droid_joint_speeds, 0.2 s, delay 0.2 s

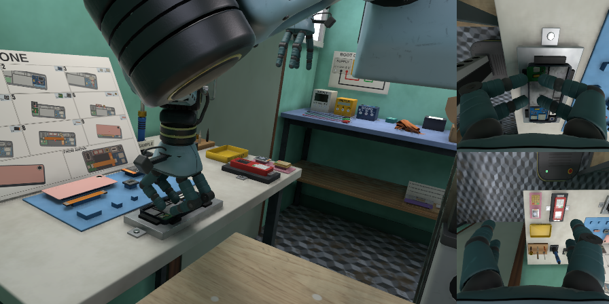R joints -9 126 16 130 122 -72 -47, 355 -270 1122, 0 0 -100, 0 100 0, 112, tips 19 -66 131, 19 66 131, -19 66 131, -19 -66 131. L joints 31 61 -65 121 -126 77 57, 344 221 844, 0 -4 -100, 100 0 0, 12, tips 19 14 109, 19 -14 109, -19 -14 109, -19 14 109. Torso joints 775. Base. Camera -9 659 1119, 49 -83 -26, -84 -53 11

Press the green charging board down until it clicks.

[0.00, 0.00, 0.00, 0.00, 0.00, 0.00, 0.00, 0.00, 0.000, 0.000, 0.000, 0.000, 0.000, 0.000, 0.000, 0.000, 0.000, 0.000, 0.000, 0.000, -0.01, 0.00, -0.01, -0.01, -0.01, -0.02, 0.00, 0.89, 0.000, 0.000, 0.000, 0.000, 0.000, 0.000, 0.000, 0.000, 0.000, 0.000, 0.000, 0.000, 0.000, 0.000, 0.000, 0.00]
